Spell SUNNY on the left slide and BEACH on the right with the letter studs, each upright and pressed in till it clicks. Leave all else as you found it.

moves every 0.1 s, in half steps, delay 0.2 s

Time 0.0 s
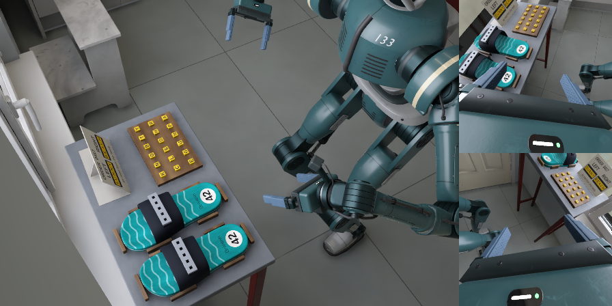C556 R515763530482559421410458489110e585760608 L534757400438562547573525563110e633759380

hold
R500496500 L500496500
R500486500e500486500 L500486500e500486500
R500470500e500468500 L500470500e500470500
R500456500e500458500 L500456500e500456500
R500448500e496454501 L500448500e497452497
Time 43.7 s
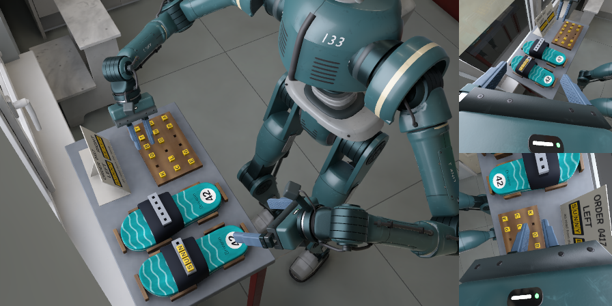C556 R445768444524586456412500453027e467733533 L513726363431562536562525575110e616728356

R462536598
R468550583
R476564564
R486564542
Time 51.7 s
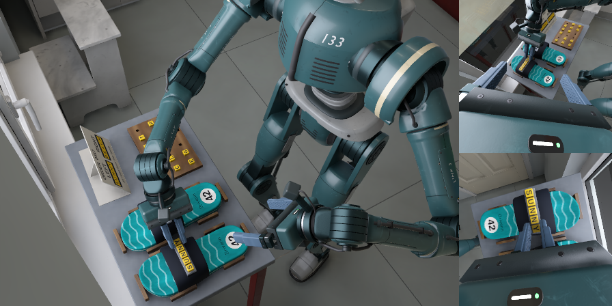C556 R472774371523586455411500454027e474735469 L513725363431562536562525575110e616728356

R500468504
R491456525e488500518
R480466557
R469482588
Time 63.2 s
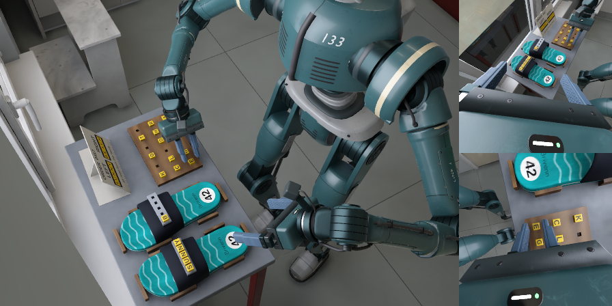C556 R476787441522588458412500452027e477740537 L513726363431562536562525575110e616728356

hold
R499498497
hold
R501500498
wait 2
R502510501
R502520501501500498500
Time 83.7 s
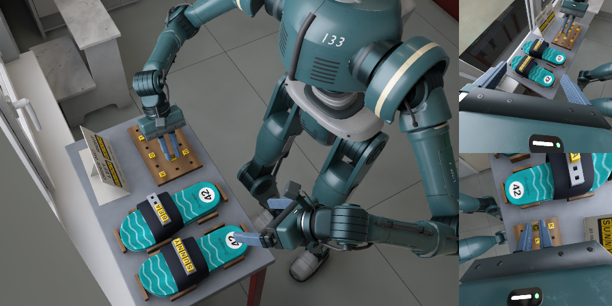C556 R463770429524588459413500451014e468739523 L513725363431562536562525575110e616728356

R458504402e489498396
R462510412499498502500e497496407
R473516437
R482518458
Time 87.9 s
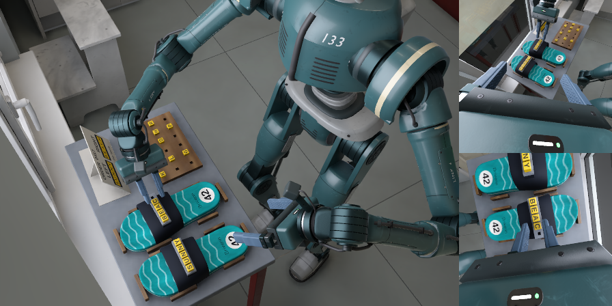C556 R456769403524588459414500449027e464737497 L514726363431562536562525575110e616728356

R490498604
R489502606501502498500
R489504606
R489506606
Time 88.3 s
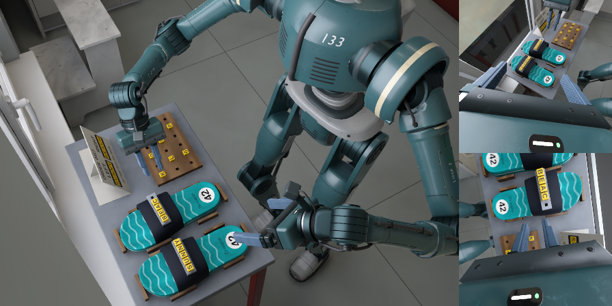C556 R453767423524588459414500450027e464736517 L513726363431562536562525575110e616728356

R490508604502502501500e522476597
R490514604
R491528598
R491544591
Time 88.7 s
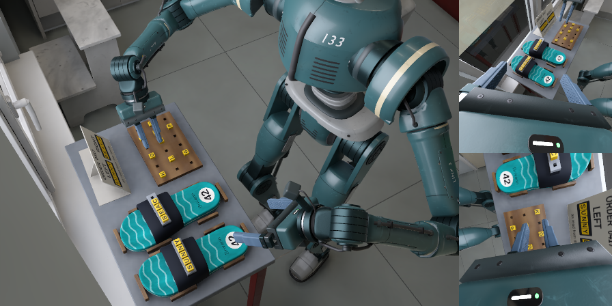C556 R451768445523588459413500451027e469731539 L513725363431562536562525575110e616728356

R491556578501502498500
R494564561
R497562539500500500500
R498550520
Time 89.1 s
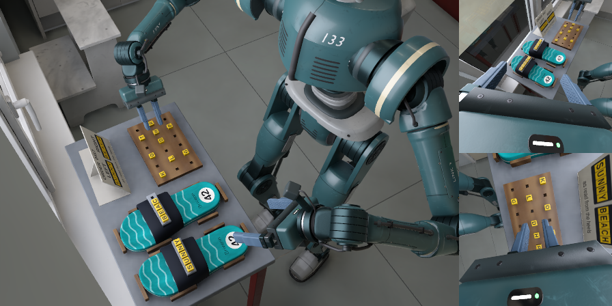C556 R449778463523588459412500452027e474725552 L513726363431562536562525575110e616728356

R499530506
hold
hold
R500500500
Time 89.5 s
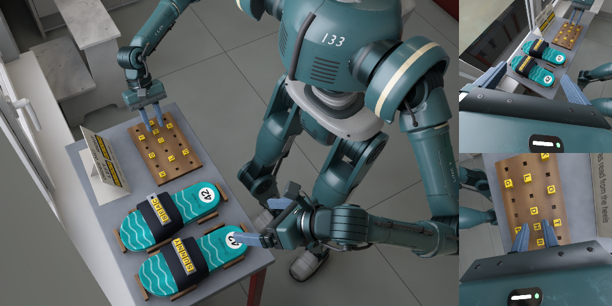C556 R449787467523588459412500452027e476727553 L513726363431562536562525575110e616728356

hold
R500506500
R500516500
R498522499
R498520499
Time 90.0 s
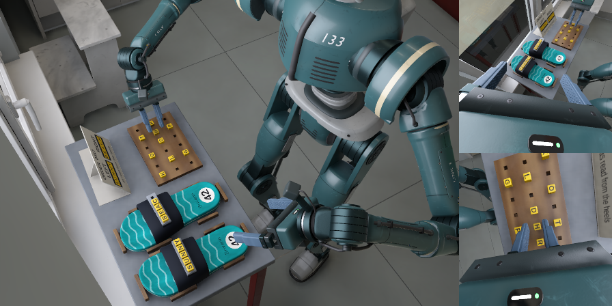C556 R449787467523588459412500452027e476727552 L513726363431562536562525575110e616728356

R498514499
hold
hold
hold
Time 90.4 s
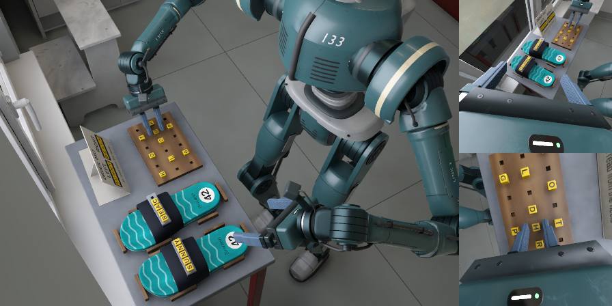C556 R449791467522588459412500452027e477729551 L513726363431562536562525575110e616728356

R500500500500500500473
hold
hold
hold
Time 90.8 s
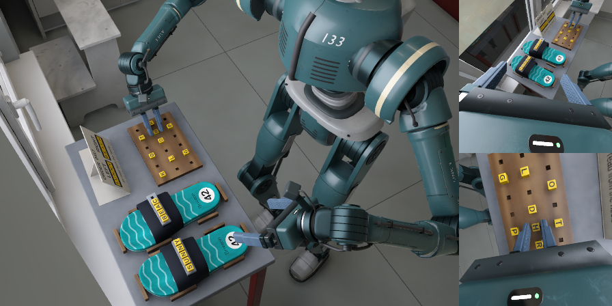C556 R449791467522588459412500452015e477729551 L513726363431562536562525575110e616728356

hold
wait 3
R500484500
R500464496
R501444478e488496493
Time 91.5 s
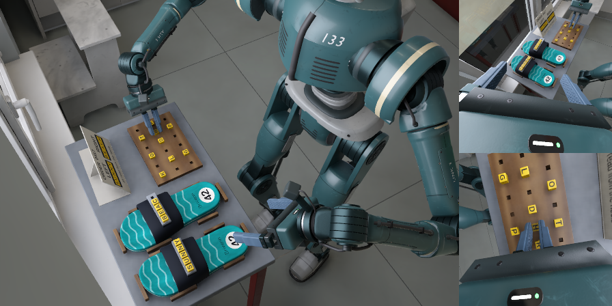C556 R449790467523588459412500452014e476728552 L513726363431562536562525575110e616728356

R501434457
R501430436
R500434422
R502446410500498500500
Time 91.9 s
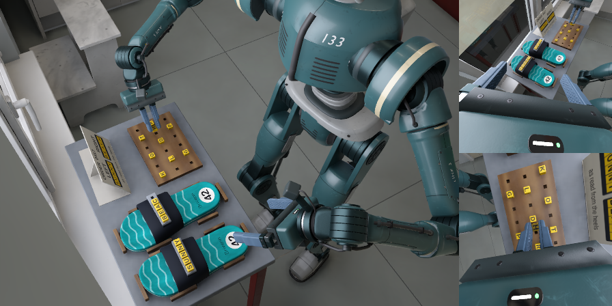C556 R449777459522588459412500452014e472728548 L513726363431562536562525575110e616728356

R502460401
R502476396500498500500
R503486395
R503494395497498501500
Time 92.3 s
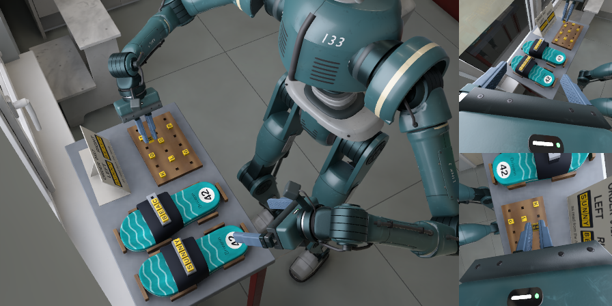C556 R449769439523588460413501451014e466734529 L513726363431562536562525575110e616728356

R502500396499498502500
R503506403
R502512414
R502516439
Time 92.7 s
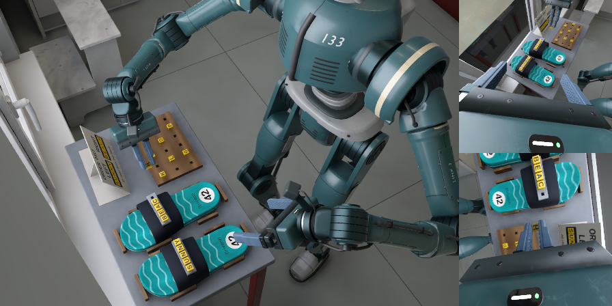C556 R450768417524588460414501449014e463736508 L513726363431562536562525575110e616728356

R501514462
R498508483
R498504495
hold
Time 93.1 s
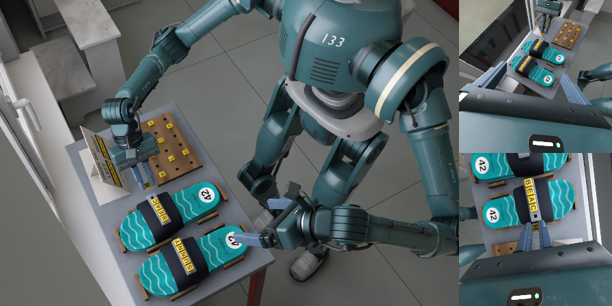C556 R450771408524588460414500450014e463736499 L513726363431562536562525575110e616728356

R502500501
R503500499
R507502492
R510504485e509508484
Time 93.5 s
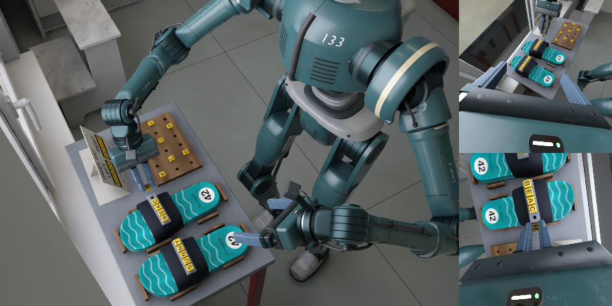C556 R451771408524588460414500450014e463736499 L513726363431562536562525575110e616728356

R513508480500498500500
R513512480
R509514484
R504516493
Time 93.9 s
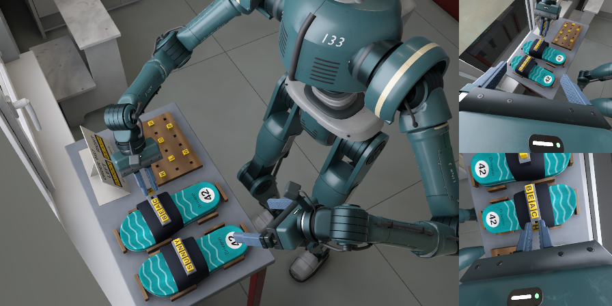C556 R453773404524588460414500449014e465738496 L513726363431562536562525575110e616728356

R501516498
R503516499
R504522497
R505522496
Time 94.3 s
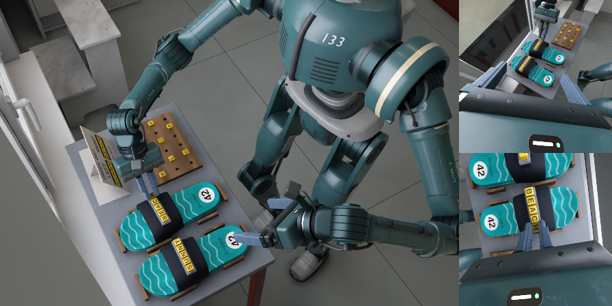C556 R453775403524588460414500449014e465738495 L514725363431562536562526575110e616728356

R505528496
R506534494501500498500
hold
hold
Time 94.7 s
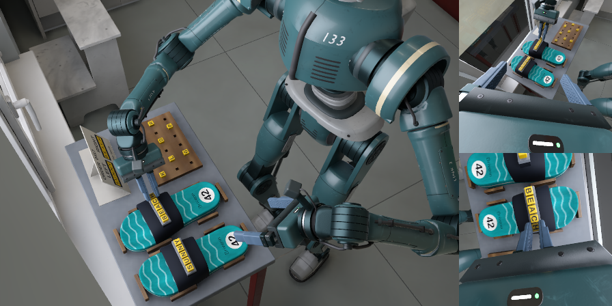C556 R453775403523588459414499449015e466738495 L514725363430562536562526575110e616728356

hold
R504524497
R504512497
R503502499
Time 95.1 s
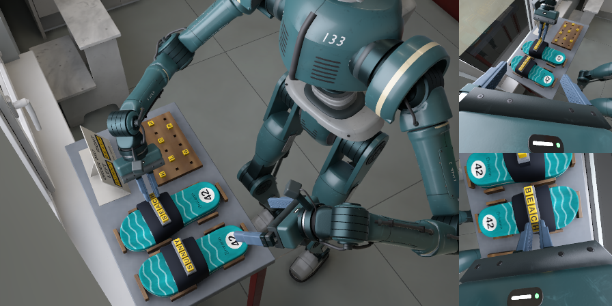C556 R453776403524588459414499449014e466738495 L514725363430562536561526575110e616728356

R502494501
R502492501
hold
hold
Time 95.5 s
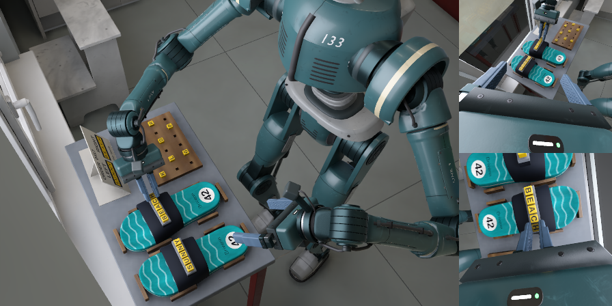C556 R453776403524588459414500449014e466738496 L513726363431562536562525575110e616728356

R502492501500500500513
hold
hold
hold
R499488502
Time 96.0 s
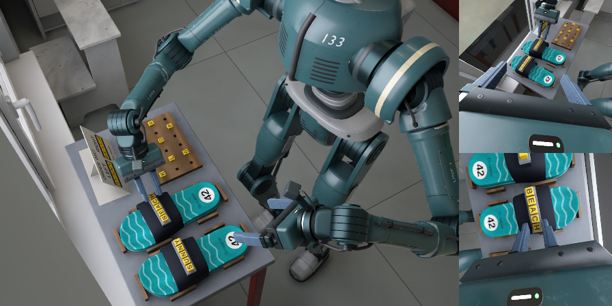C556 R454775403524588459414500449027e465738496 L514725363431562536562525575110e616728356

R501466503
R502444517
R507432541
R512432569501500498510e490492556
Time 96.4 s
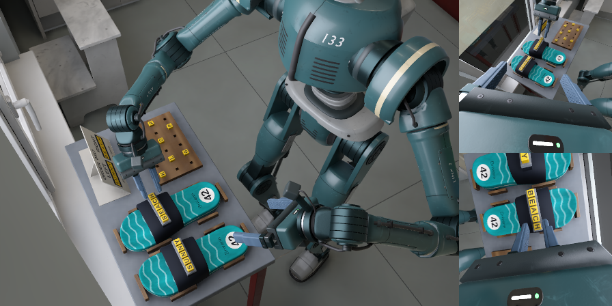C556 R454768405524588459414500449027e464736497 L513726363431562536562525575110e616728356

R519444590e497498576
R524458602501500498520
R523462607
R522464601500498500513
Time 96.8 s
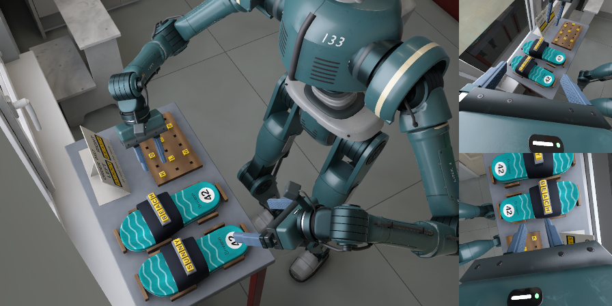C556 R457756422524588459414500449046e462735512 L513726363431562536562525575110e616728356

R518466595
R516472578501500498512
R512480557
R508488532
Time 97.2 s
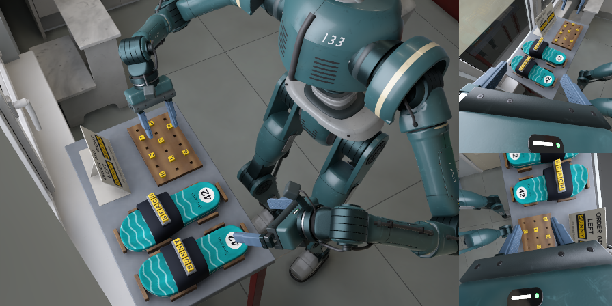C556 R461749441523588459414499449068e464730531 L513725363431562536562525575110e616728356

R504496514
R501500503
hold
hold
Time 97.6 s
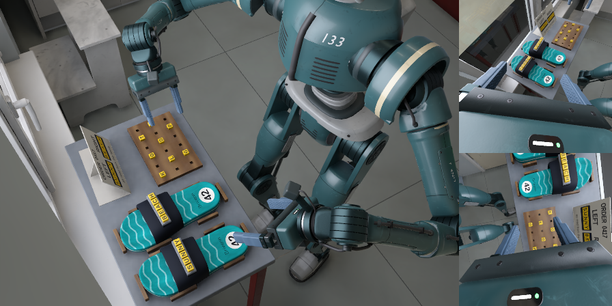C556 R462747445524588459414500449070e464728535 L513726363431562536562525575110e616728356

R500500500
hold
hold
hold
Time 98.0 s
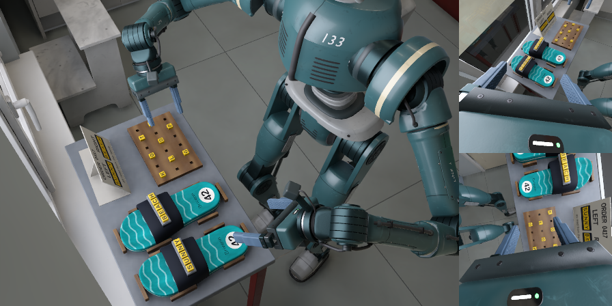C556 R462747445524588459414500449070e464728535 L513726363431562536562525575110e616728356

hold
hold
hold
hold
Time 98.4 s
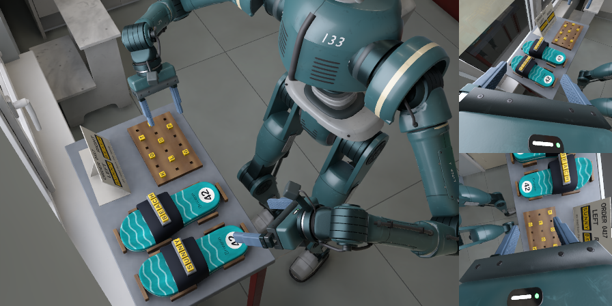C556 R462747445524588460414500449070e464728535 L513726363431562536562525575110e616728356

done
